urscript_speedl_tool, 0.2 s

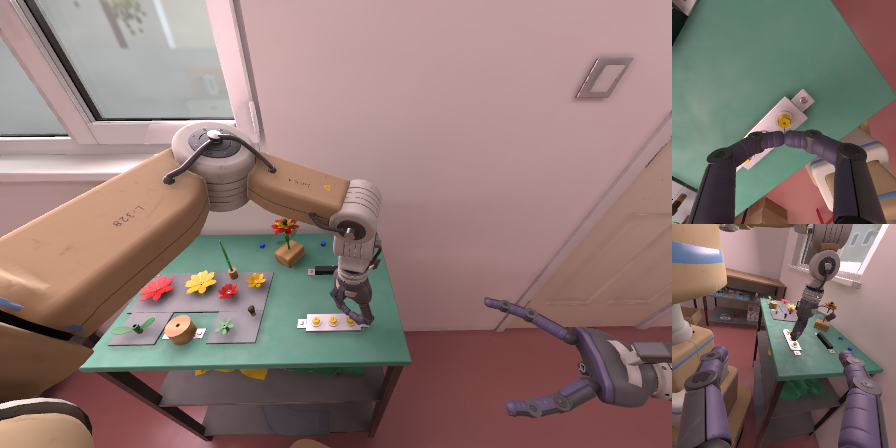R 260 363 162, -94 21 27, 23 -19 95, 126, tips 0 -74 146, 0 74 147. L 31 492 295, -1 100 -1, 74 0 -67, 0, tips 0 8 130, 0 -6 130. Base. Camera 530, 0 60 80, 100 0 0

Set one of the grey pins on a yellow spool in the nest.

speedl(in_tool([0.000, 0.000, 0.000, 0.00, 0.00, 0.00]), a=5) # right
rq_move(0) # right
set_thumb([0.000, 0.000, 0.000]) # right
set_index([0.000, 0.000, 0.000]) # right
speedl(in_tool([0.015, -0.004, 0.001, 0.00, 0.00, 0.00]), a=5) # left
rq_move(255) # left
set_thumb([0.000, 0.000, 0.000]) # left
set_index([0.000, 0.000, 0.000]) # left
set_base([0.000, 0.000, 0.00])
